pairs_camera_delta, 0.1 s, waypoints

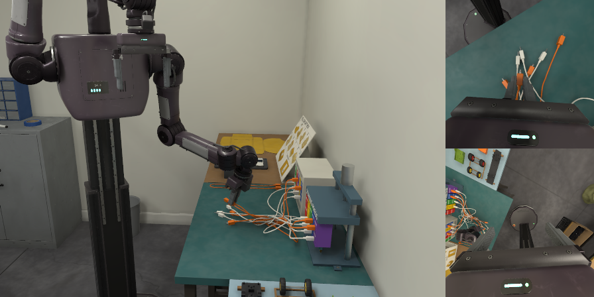R -200 -166 928, -1 96 29, -89 13 -44, 110. L 40 206 1448, -25 84 47, 63 -23 74, 13. Base. Camera 706, 0 -96 -29

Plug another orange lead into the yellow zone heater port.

R: position x=+1 y=+1 z=-1 rotation rx=+0.0 ry=+0.0 rz=-0.1 | L: position x=+21 y=-10 z=+3 rotation rx=+0.1 ry=+9.0 rz=+3.5 grip=-13 | base forward=+0 left=+0 turn_left=+0.0
